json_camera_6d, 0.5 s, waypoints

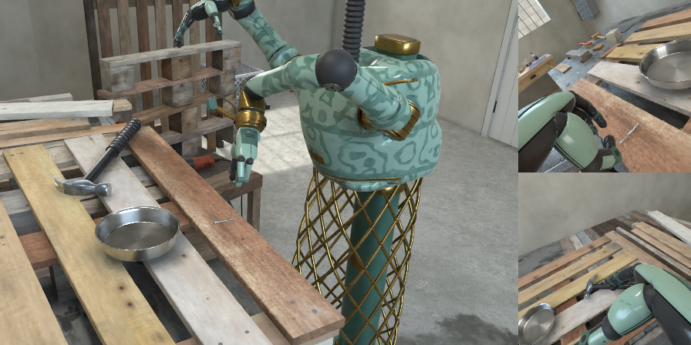R -130 -292 1111, -7 90 -44, -93 10 34, 81, tips 13 -10 103, 18 89 104, 3 90 105. L -51 24 1034, -29 89 35, -24 -42 88, 7, tips 14 -26 90, 15 -53 92, 5 -37 62. Camera 674, 3 -90 -44
{"right": {"position": [-0.130, -0.292, 1.111], "rotation": [-0.353, -0.432, -0.830, -0.933, 0.101, 0.345], "gripper": 0.081, "thumb": [0.013, -0.010, 0.103], "index": [0.018, 0.089, 0.104], "middle": [0.003, 0.090, 0.105]}, "left": {"position": [-0.051, 0.024, 1.034], "rotation": [-0.927, -0.173, -0.334, -0.238, -0.417, 0.877], "gripper": 0.007, "thumb": [0.014, -0.026, 0.090], "index": [0.015, -0.053, 0.092], "middle": [0.005, -0.037, 0.062]}}

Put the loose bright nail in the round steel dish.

{"right": {"position": [-0.129, -0.292, 1.111], "rotation": [-0.351, -0.433, -0.830, -0.934, 0.100, 0.343], "gripper": 0.081, "thumb": [0.013, -0.010, 0.103], "index": [0.018, 0.089, 0.104], "middle": [0.003, 0.090, 0.105]}, "left": {"position": [-0.059, 0.040, 1.048], "rotation": [-0.933, -0.143, -0.330, -0.248, -0.408, 0.879], "gripper": 0.007, "thumb": [0.014, -0.025, 0.090], "index": [0.014, -0.054, 0.092], "middle": [0.005, -0.037, 0.063]}}
